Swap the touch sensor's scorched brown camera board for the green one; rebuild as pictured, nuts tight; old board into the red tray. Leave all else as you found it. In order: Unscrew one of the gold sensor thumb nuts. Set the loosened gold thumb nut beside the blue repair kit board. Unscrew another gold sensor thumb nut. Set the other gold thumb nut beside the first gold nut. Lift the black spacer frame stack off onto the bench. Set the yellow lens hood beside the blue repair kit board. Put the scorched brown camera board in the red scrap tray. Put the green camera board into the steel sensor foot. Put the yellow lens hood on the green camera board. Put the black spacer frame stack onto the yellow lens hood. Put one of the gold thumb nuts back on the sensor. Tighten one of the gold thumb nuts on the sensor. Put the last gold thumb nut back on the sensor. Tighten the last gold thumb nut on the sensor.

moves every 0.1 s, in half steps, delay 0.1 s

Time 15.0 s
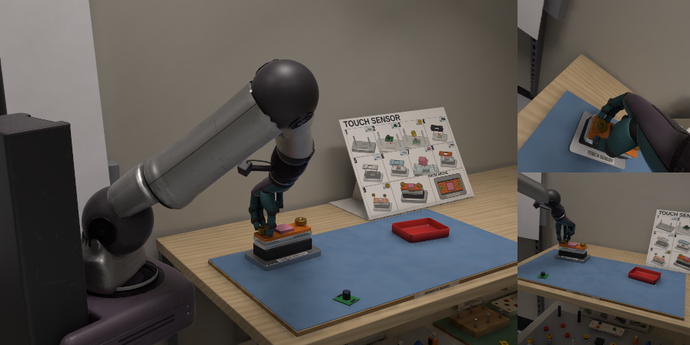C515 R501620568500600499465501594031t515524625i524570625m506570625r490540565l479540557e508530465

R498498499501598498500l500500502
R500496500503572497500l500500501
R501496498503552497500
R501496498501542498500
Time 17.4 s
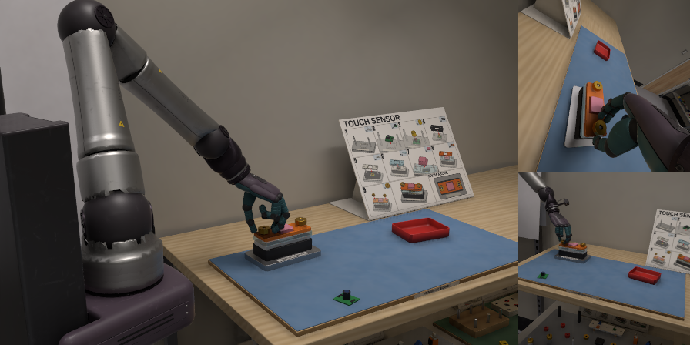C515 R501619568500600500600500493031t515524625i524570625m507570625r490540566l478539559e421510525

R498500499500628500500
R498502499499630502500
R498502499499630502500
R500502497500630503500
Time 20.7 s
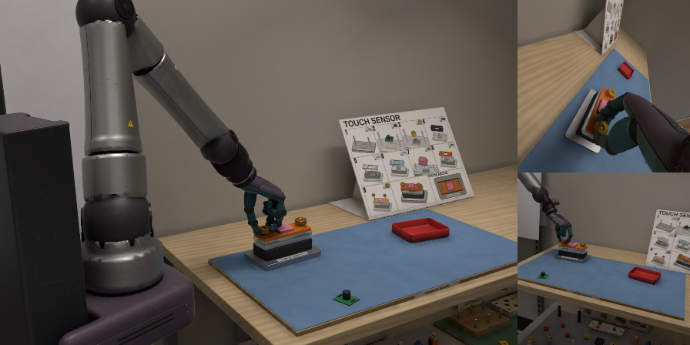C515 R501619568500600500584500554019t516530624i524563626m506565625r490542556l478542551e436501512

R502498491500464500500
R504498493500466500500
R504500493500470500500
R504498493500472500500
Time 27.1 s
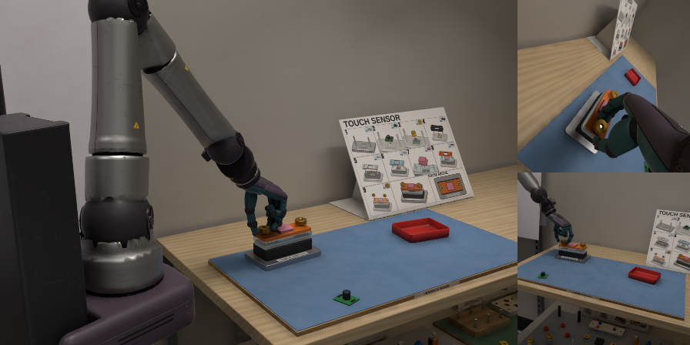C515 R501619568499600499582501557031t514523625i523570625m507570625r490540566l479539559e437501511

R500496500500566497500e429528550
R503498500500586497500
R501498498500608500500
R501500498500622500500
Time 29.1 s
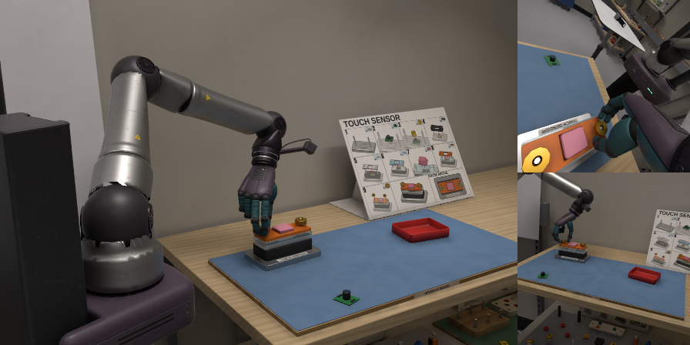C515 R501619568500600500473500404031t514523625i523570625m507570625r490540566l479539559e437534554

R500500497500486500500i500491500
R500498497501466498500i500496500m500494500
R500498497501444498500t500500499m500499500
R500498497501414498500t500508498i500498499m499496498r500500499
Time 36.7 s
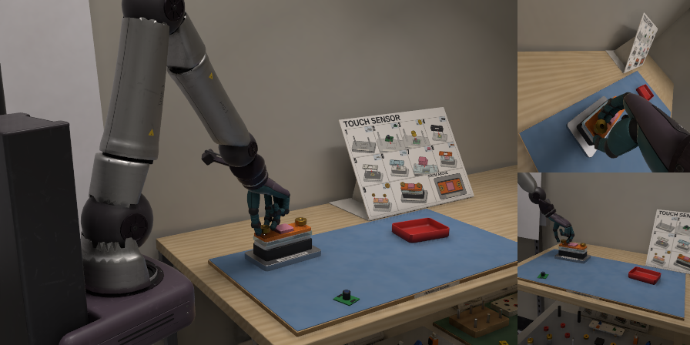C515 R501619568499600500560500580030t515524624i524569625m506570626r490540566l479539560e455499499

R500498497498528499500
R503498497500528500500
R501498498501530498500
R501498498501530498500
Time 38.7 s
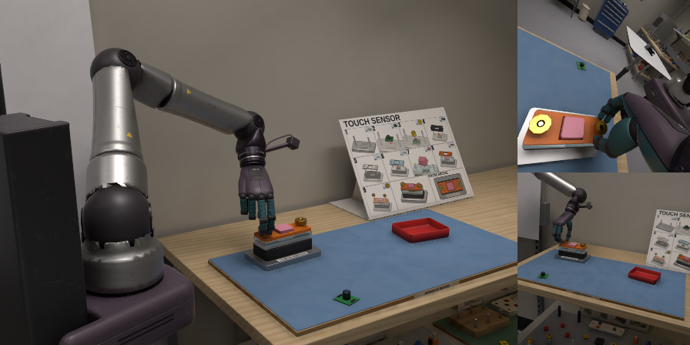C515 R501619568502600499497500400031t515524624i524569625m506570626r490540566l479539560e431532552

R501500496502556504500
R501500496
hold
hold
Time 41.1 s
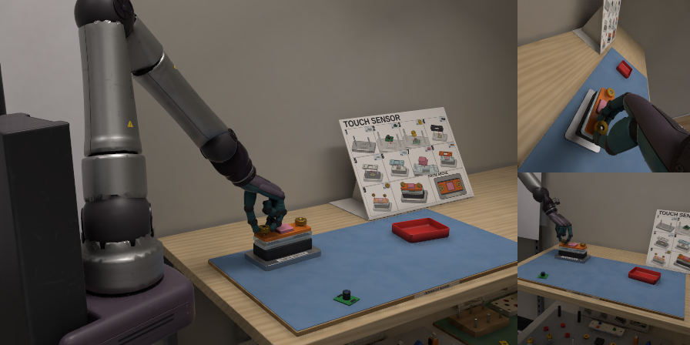C515 R501619569500600500584500554020t516529624i524563625m506565625r490541557l478541551e436501511

R502498491500462500500t497518494r500501499
R502498491500464500500
R504498493500466500500
R504498493500470500500t497518494r499501499
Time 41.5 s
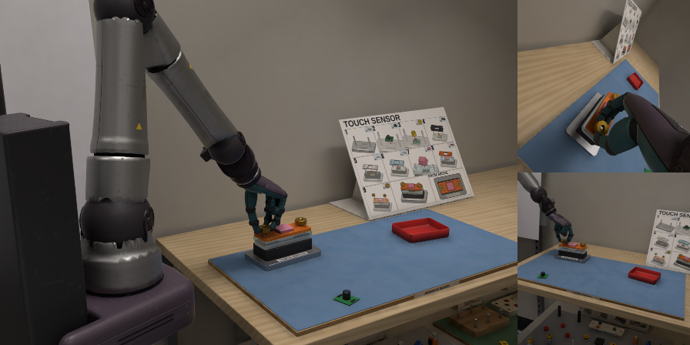C515 R501619568500600500572500570020t516529624i524563625m506565625r490542556l478541551e444499506

R504498493500472500500
R504500493500472500500
R504500493500472500500
R504498493502472501500e565506453
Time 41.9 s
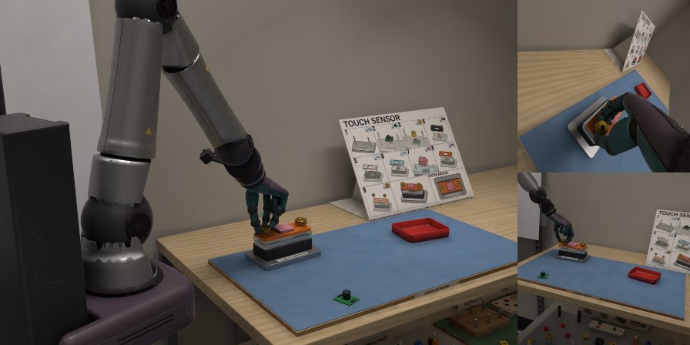C515 R501619568500600499558500581020t516529624i524563625m506565625r490543556l478541551e455499499

R505498491502474501500e565508453
R504498493502474501500e565512453
R505498494500472500500e568516450
R505500494499464502500e583526439
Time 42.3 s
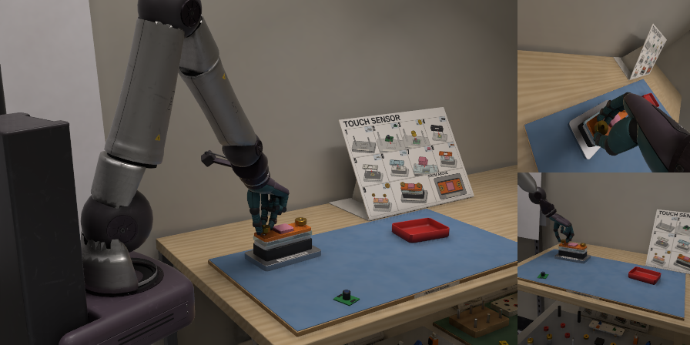C515 R501619568500600500542500591020t516529624i524563625m506565625r490543556l478541551e468500489

R505500494499450502500e603540424
R505498494502440501500
R505498494502434501500t496518494m500490496
R505498494502420501500
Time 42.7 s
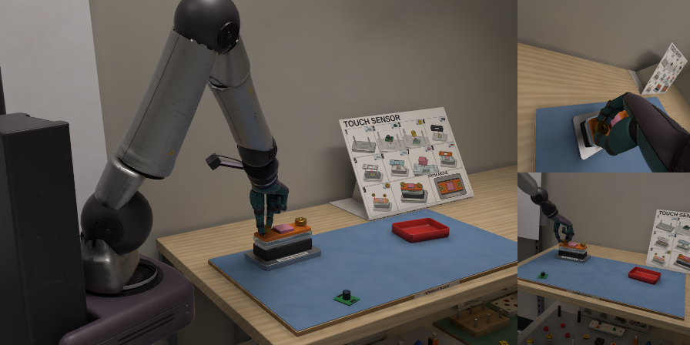C515 R500619568500600499516501599020t515529624i524563625m506565625r490543556l478541551e481505480

R507496495502402501500
R508496496502384501500
R510496498502374501500
R508496499502370501500t500518494
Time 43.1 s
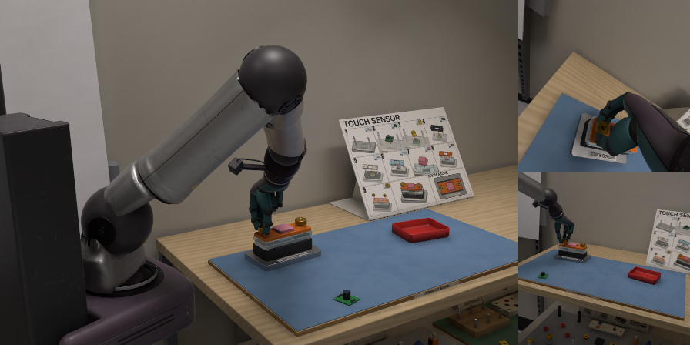C515 R501619568500600499450501587020t513529624i524562625m506566625r490543556l478541551e510532465

R507496501502368501500
R507496501502368501500
R504498501500366500500
R503498503500366500500
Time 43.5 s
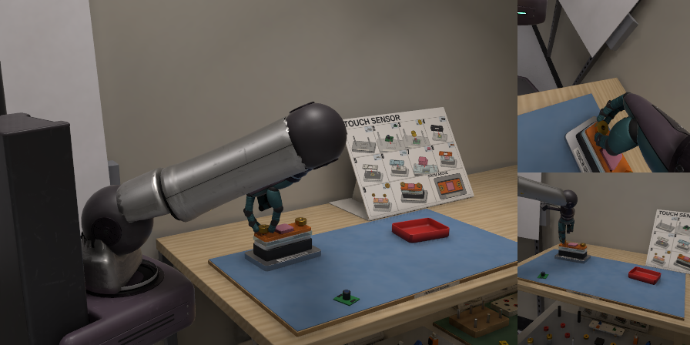C515 R501619567500600500406500535020t514530624i524563625m506566625r490543556l478541551e520547473

R502498504498368499500
R500496503497382500500
R500496503497402500500
R499496502499434502500e494516560
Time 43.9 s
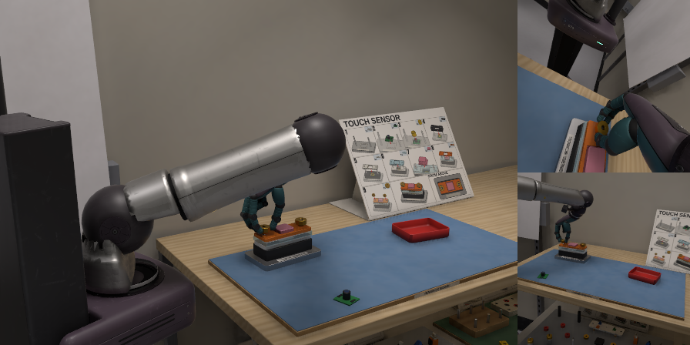C515 R502619568500600500407500462019t514530624i524563625m506566625r490543556l478541551e522554493

R499496502500464500500
hold
hold
hold
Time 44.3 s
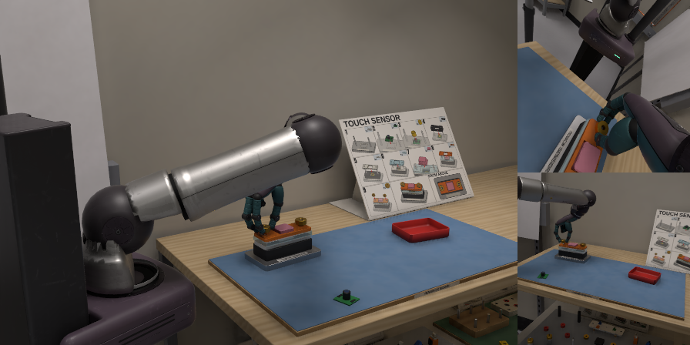C515 R502619568500600500418500443020t514530624i524563625m506566625r490543556l478541551e522556500

R498498499t500518494
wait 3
R498498499
hold
hold
Rt501518494
Rt501516495i499492498
R497498500500508500500t500507498i499496499m500495498
R497498500500520500500t500499500i500501500m500501500
R497498500500542500500t500498500i500503500m500503500
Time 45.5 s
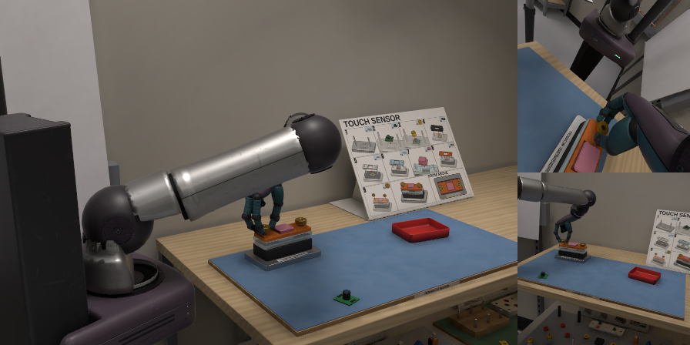C515 R502619568500600500417500444020t514529624i524563625m506566625r490543556l478541551e522556499

R499498502500566500500t500496500i500504500m500505500
R498498499500592500500i500503500
R500498497500612500500m500502500e501476399
R500496494500624500500
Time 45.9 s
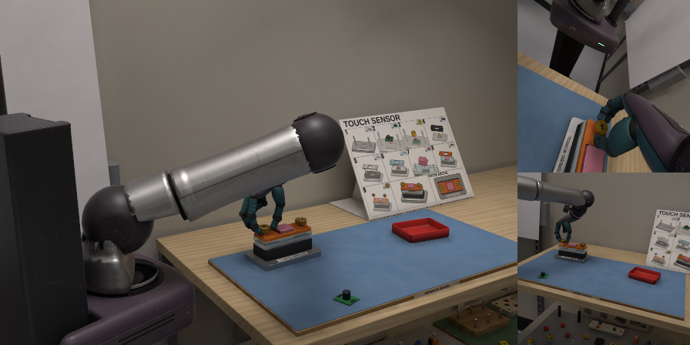C515 R502619568501600500402501482029t514525624i524567626m506571625r490543556l478541551e522553488

R500496494502628501500m500499500
R498498496502630501500i499502500r500499502l500499502
R498498496502630501500t501499500r500499503l500499503
R497498497502630501500
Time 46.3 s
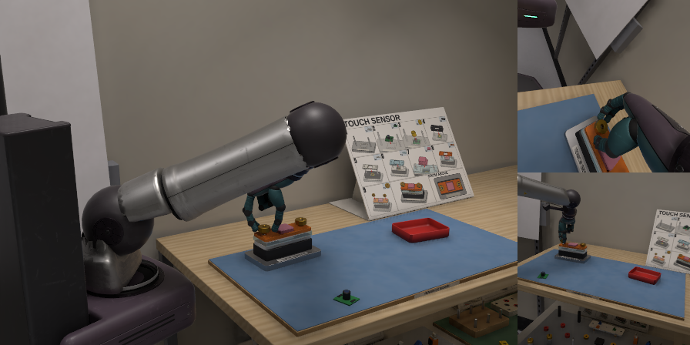C515 R502619568501600499411501546029t514525624i524568626m506570625r490542556l478541551e519546474

R497498497503630500500r500499506l501499505
R497500497503626500500
R497502497501622498500
R498500496501606498500r500500502l500500502
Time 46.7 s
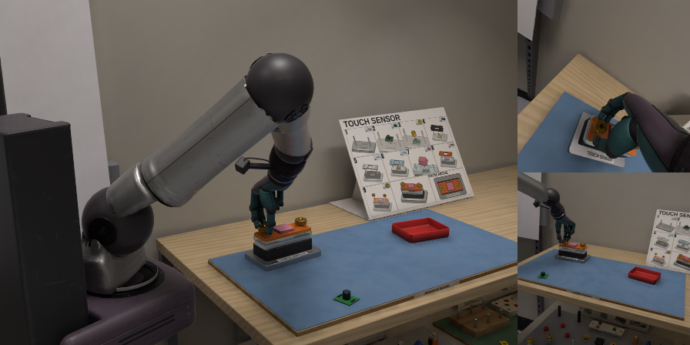C515 R501619568500600499477501597031t515524624i523570626m506570625r490541563l478539557e497518469

R500498497501580498500r500500502l500500502
R500496497501558498500
R501496498501546498500r500500502
R500498497501540498500l501500501
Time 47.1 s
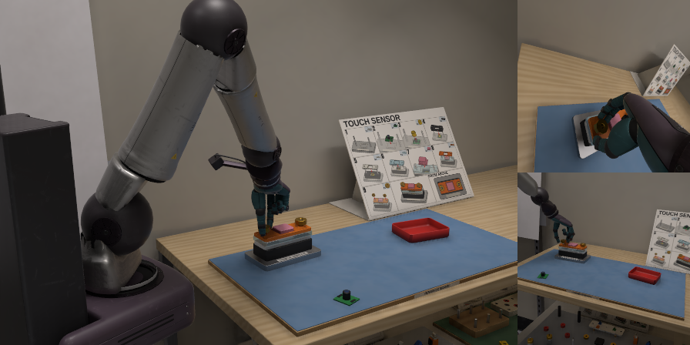C515 R501619568499600499524501597031t515524624i523570626m506570625r490541565l478539559e478504482

R498498499501540498500
R500498497501538498500
R498496499500536500500
R500496497500532500500
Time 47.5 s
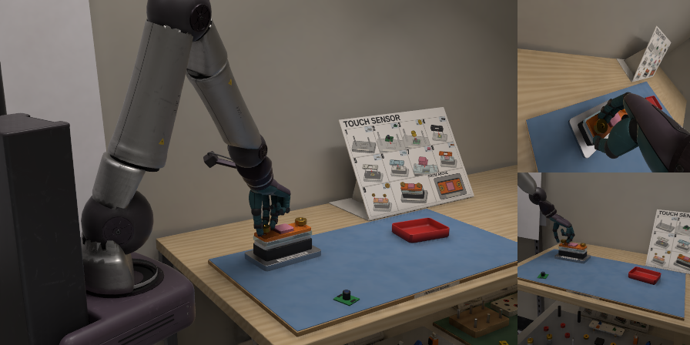C515 R501619568499600500544500590031t515524624i523570626m506570625r490541566l479539560e467501490

R500496497498528499500
R500498497500528497500
R500498497500528497500e441498539
R500496497500528500500e445500537
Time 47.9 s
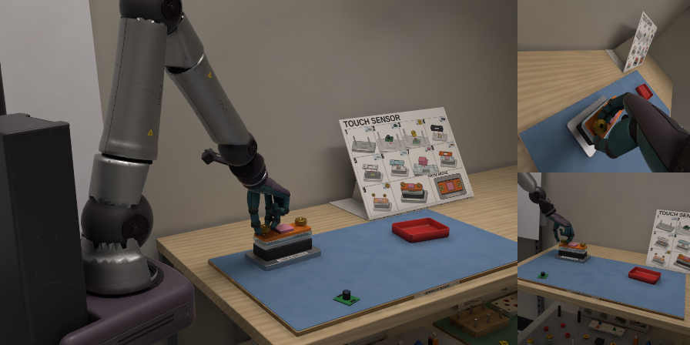C515 R501619568499600500560501580031t515524624i523570626m506570625r490541566l479539560e455499498

R503496497500528500500
R501498498500530500500
R500498500501528498500e446508536
R500498500500536500500
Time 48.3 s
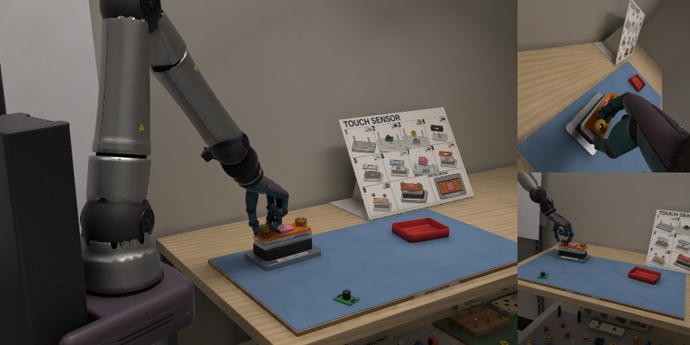C515 R501619568499600500573501568031t515524624i523570626m506570625r490541566l479539560e444499506

R501498498500548500500e434516541
R501498498498558499500
R500498500500564497500e432524547
R500498500500580497500
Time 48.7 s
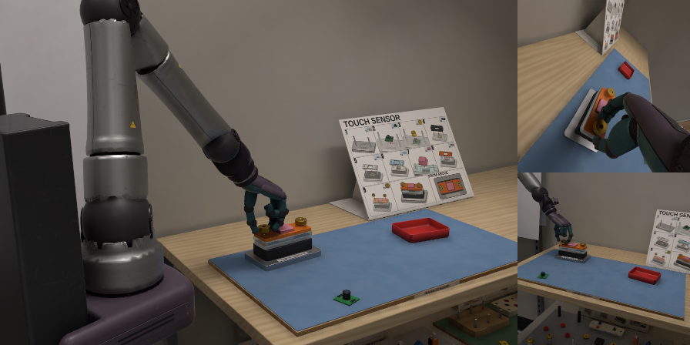C515 R501619568499600500590501544031t515524624i523570626m506570625r490541566l479539560e432503514

R501498498500602500500
R500498500500618500500
R498500499500626500500
R498502499500628500500
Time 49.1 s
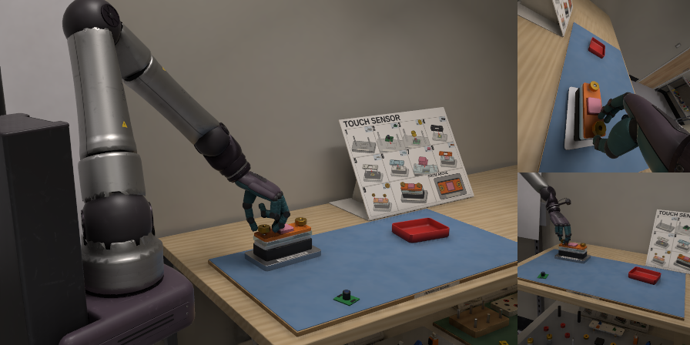C515 R502618568500600500599500486031t515524624i523570626m506570625r490541566l479539560e423510526

R498502499499630502500
R498502499499630502500
R498502499500630503500
R498502499500628503500
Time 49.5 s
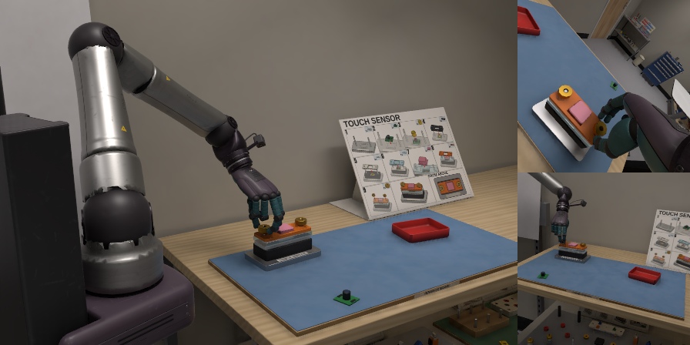C515 R501618568501600500561499421031t515524624i523570626m506570625r490541566l479539560e425522542

R501502498500628503500
R501500498500614503500
R501500498500594503500
R500500497502562504500
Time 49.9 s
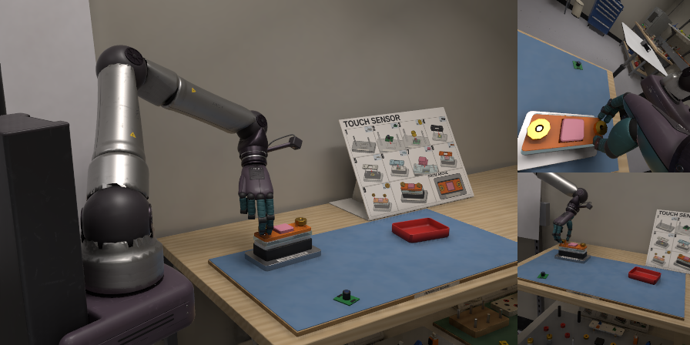C515 R501618568502600499493499400031t515524624i523570626m506570625r490541566l479539560e435531551

R501500496502532504500
hold
hold
hold
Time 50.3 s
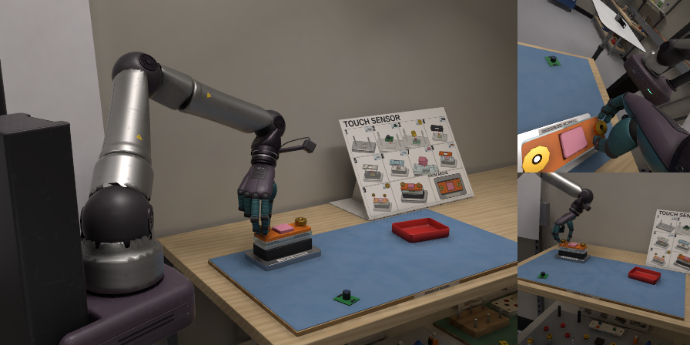C515 R501619568500600500473500404031t515524624i523570626m506570625r490541566l479539560e438532552

R501500498
Rt500502500i500497500m500497500
R500500497500496500500t500504500i500494500m500495500
R500500497500490500500m500495500
R500498497500474500500t500504501i500494500m500495500
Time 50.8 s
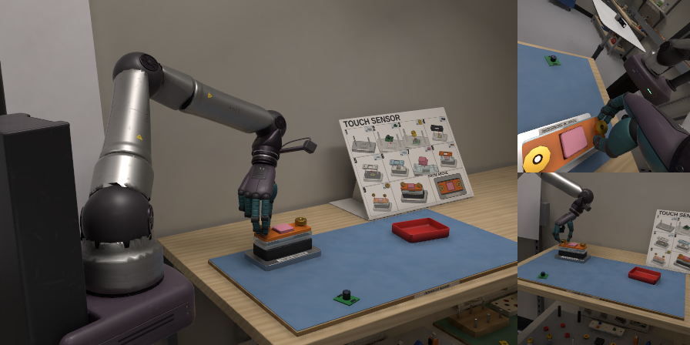C515 R501619568500600500475500403025t515526624i523566626m506567626r490541566l479539560e438532552

R500498497501452498500t500501501i500499500m500499500
R500498497501422498500t501505499i500496499m500497499r500500499
R500498497501396498500t501513496i499493497m500494497r500500497l500500497
R500498497500378500500t501517494i499491497m500491496
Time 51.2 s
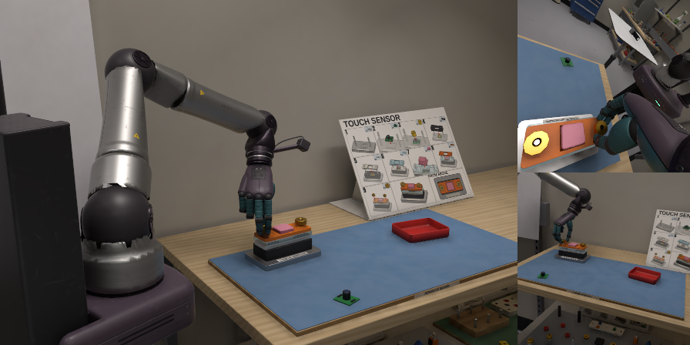C515 R501619568500600500499500400023t515527625i524565626m506565626r490541566l479539560e433530550

R500498497500372500500t501517494i499491497r500500497l501500497
R498496496498368499500t501518494r500500497l501501498
R498496496500368497500l501501498
R498496496501368498500r500500497l500500498
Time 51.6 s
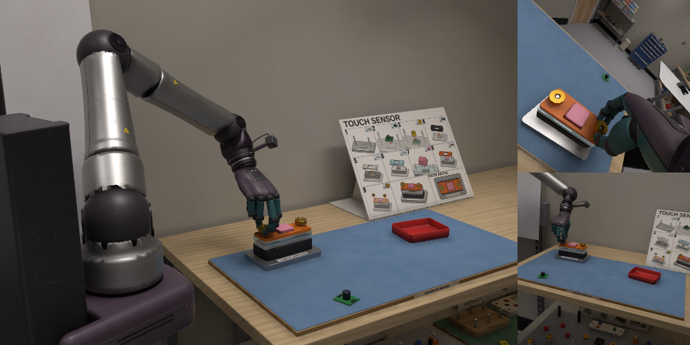C515 R501619568499600500567500425020t515528624i524563625m506564625r490541562l479540556e424519539

R500496494500368500500l500500498
R500496494500370500500r500501497l500500498
R500498494501370498500
R500496494501392498500r500501497l500501498
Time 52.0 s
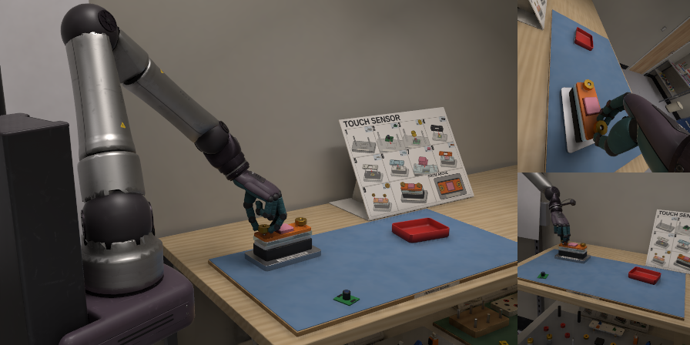C515 R501619568499600499600501495020t516529624i524563625m506564625r490541559l479540554e425508523

R500496494503422500500
R500496494503446500500
R501498496502458501500t499517495i498491497r500501499l500501499
R502498494500462500500
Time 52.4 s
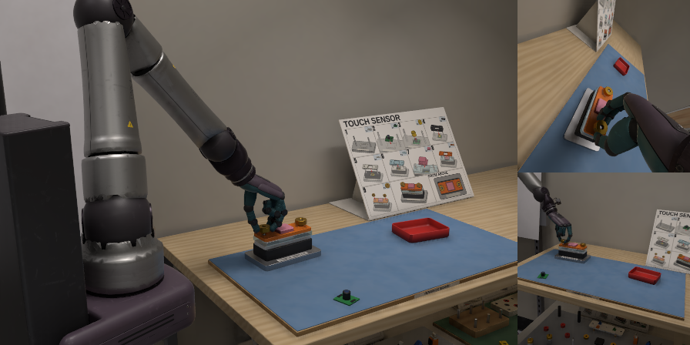C515 R501619568500600500586500551020t516530624i525564625m506565625r490541557l478541552e437501510

R502498494500464500500
R502498494500464500500
R502498494502468501500
R502498494502470501500
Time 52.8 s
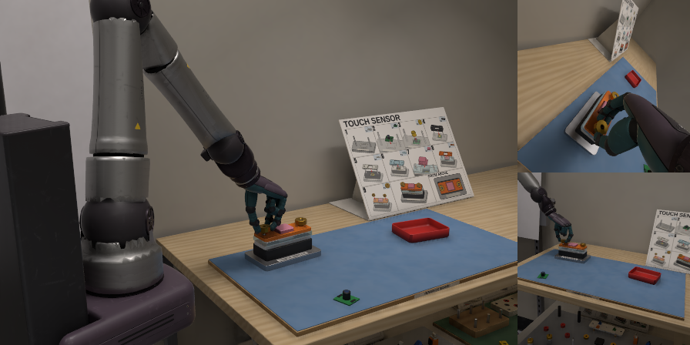C515 R501619568500600499572500569020t515530624i524564625m506565625r490542556l478542551e447499504

R502498494502474501500
R502498494500474500500
R502498494499474502500
R502498494499474502500e563504456
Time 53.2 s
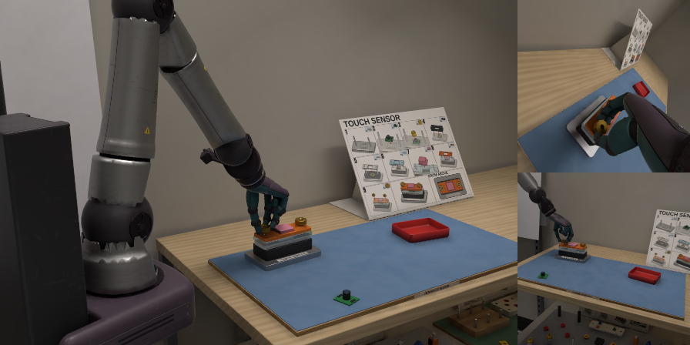C515 R501619568501600500559500581019t515530624i524564625m506565625r490542556l478542551e457499497

R502498494500474503500
R501498496502474501500
R501498496502474501500
R501498496500470503500e571522447
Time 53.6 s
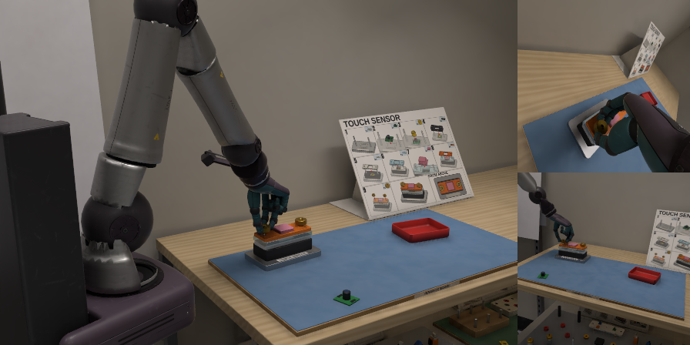C515 R501619568501600500545500590019t515530624i524564625m506565625r490542556l478542551e467500489

R502498494500458503500
R504498495500446503500
R504496495500438503500e623568410
R504496495500424503500e626586415
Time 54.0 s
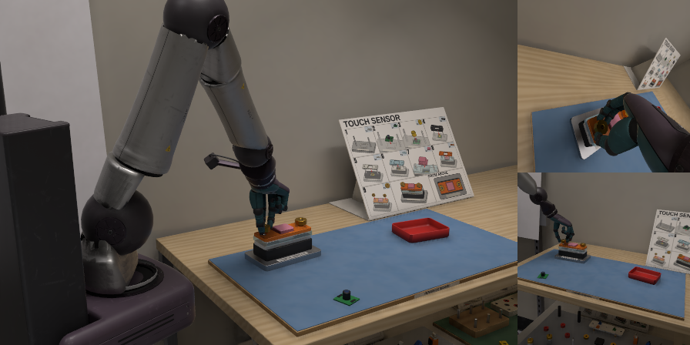C515 R501619568501600499519500598019t515530624i524564625m506565625r490542556l478542551e484508477

R503496497500404503500
R503496497500384503500
R503496497500374503500
R503496497500370503500
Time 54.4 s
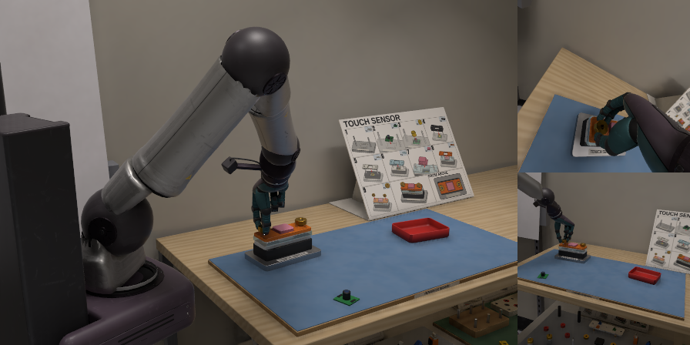C515 R501619568501600499462501592020t515530624i524564625m506565625r490542556l478542551e507529466

R503496497500368503500
R503496497500368503500
R501498498499368502500
R501498498497368500500
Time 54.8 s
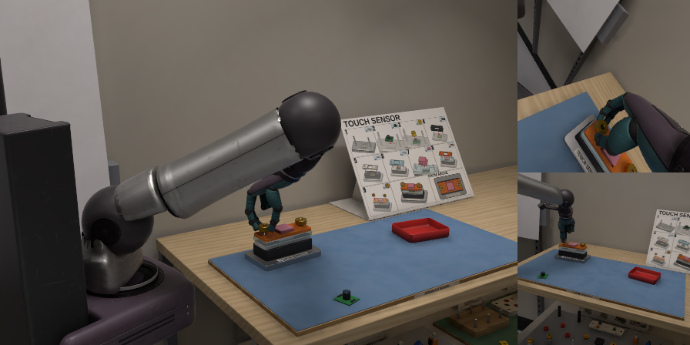C515 R501619568501600501412500547019t514530624i524564625m506565625r490542556l478542551e518545473

R500498500497368500500
R500498500497378500500
R500498500497398500500t503516495m500490496r500501500e495526593
R500496497497428500500
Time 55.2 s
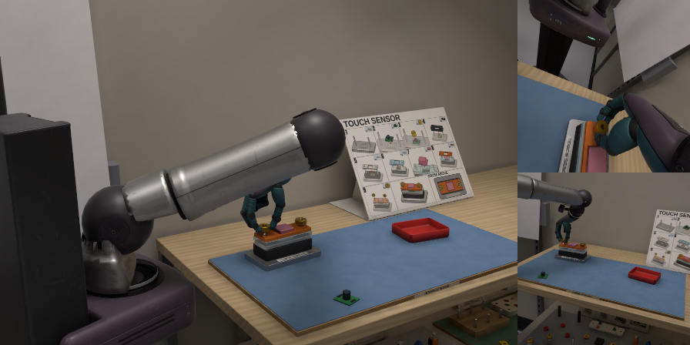C515 R502619568500600501407501464019t514530624i524564625m506565625r490542556l478542551e522554496

R500494497497460500500
R500492497
hold
hold
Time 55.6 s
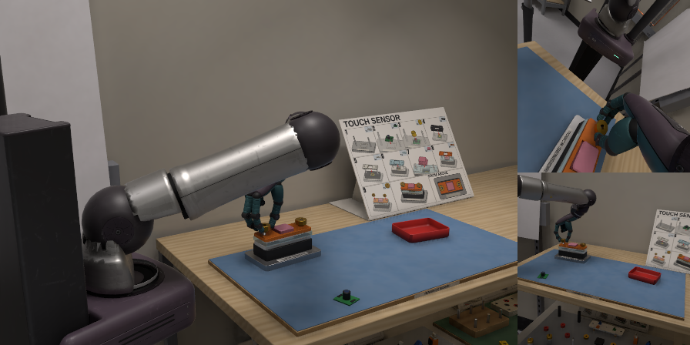C515 R502618568500600500418500443020t515530624i524564625m507565625r490543556l478542551e521555500

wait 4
R498496499
hold
hold
hold
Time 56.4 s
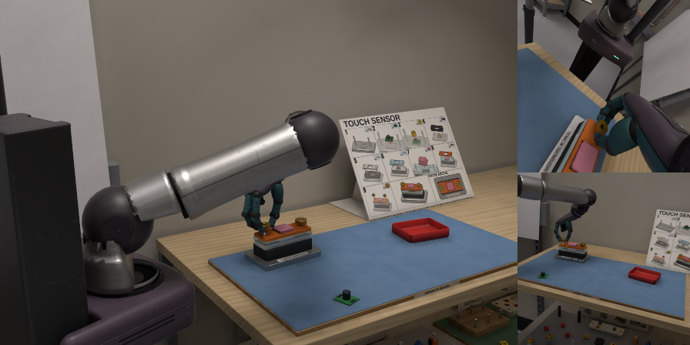C515 R502618568500600500418500443020t515530624i524564625m507565625r490543556l478542551e521555500

R498488499
R500476500500502500500
R509468508500518500500
R520466517500540500500
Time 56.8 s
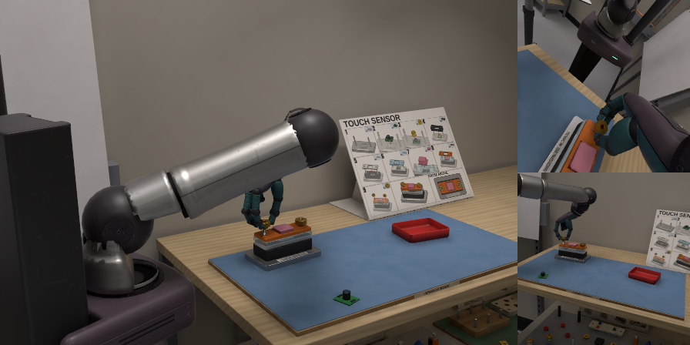C515 R502615569500600500417500445020t515530624i524564625m507565625r490543556l478542551e520553500

R535466527500568500500
R546468536500588500500e503490469
R553472542501602498500e505492460
R556478545501608498500e502486454
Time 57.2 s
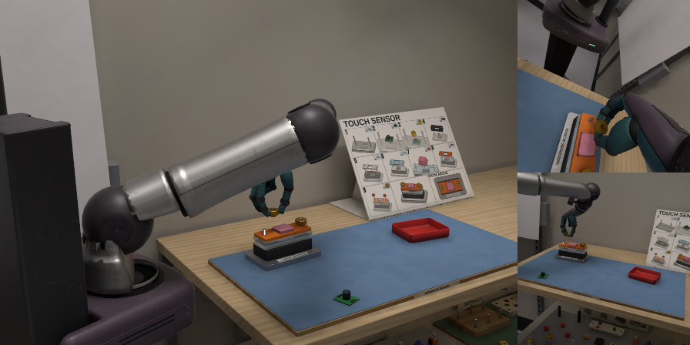C515 R509609575500600499401500489020t515530624i524564625m507565625r490543556l478542551e521551496

R558484546500612500500
R558492546502614501500
R557500548503614500500
R557510548501614498500
